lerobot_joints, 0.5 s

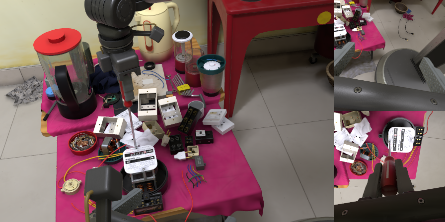R joints 13 14 16 70 -69 -80 29, 449 -380 288, 0 0 -100, -34 94 0, 20. L joints 59 28 -103 85 -37 32 -154, 369 45 428, -45 -74 -49, -87 50 5, 110. Torso joints 772. Camera 371 296 808, -1 -75 -66, -99 8 -9
{"right_j1.pos": 13.4, "right_j2.pos": 13.6, "right_j3.pos": 15.9, "right_j4.pos": 69.9, "right_j5.pos": -68.5, "right_j6.pos": -80.3, "right_j7.pos": 29.4, "right_grip.pos": 18, "left_j1.pos": 59.1, "left_j2.pos": 28.1, "left_j3.pos": -102.8, "left_j4.pos": 84.5, "left_j5.pos": -37.1, "left_j6.pos": 32.5, "left_j7.pos": -153.5, "left_grip.pos": 100, "t1.pos": 772.1}

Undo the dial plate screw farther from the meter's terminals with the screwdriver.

{"right_j1.pos": 18.5, "right_j2.pos": 25.7, "right_j3.pos": -7.9, "right_j4.pos": 65.7, "right_j5.pos": -75.2, "right_j6.pos": -62.3, "right_j7.pos": -13.9, "right_grip.pos": 0, "left_j1.pos": 59.1, "left_j2.pos": 28.1, "left_j3.pos": -102.8, "left_j4.pos": 84.5, "left_j5.pos": -37.1, "left_j6.pos": 32.5, "left_j7.pos": -153.5, "left_grip.pos": 100, "t1.pos": 772.1}
